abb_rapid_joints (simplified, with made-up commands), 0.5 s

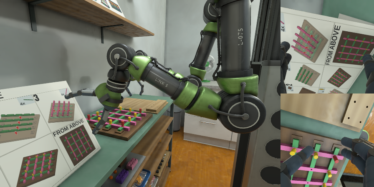R joints -3 8 115 9 -92 163, 513 -191 138, -13 -8 -99, -92 -37 15, 50, tips 0 -34 146, 12 33 147, -12 33 147. L joints 12 -15 135 0 -104 0, 471 302 167, 81 17 -56, -55 -12 -83, 126, tips 0 75 145, 12 -74 147, -12 -74 147. Torso joints 663. Base. Camera 100 659 336, 40 -89 -21, -91 -41 0
T_ROB_R: MoveAbsJ [-3.1,7.6,114.9,8.6,-92.2,162.9], v10, fine, tool0;
T_ROB_R: g_MoveTo 49.7;
T_ROB_R: Set_thumb [0.0,-33.9,145.5];
T_ROB_R: Set_index [11.5,33.0,147.1];
T_ROB_R: Set_middle [-11.5,32.8,146.9];
T_ROB_L: MoveAbsJ [11.7,-15.3,135.3,0.0,-104.2,0.2], v10, fine, tool0;
T_ROB_L: g_MoveTo 126.1;
T_ROB_L: Set_thumb [0.0,75.2,145.4];
T_ROB_L: Set_index [11.5,-74.1,146.5];
T_ROB_L: Set_middle [-11.5,-74.1,146.5];
Set_torso [662.5];
Set_base [0.0,0.0,0.0];

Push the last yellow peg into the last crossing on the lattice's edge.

Stop;
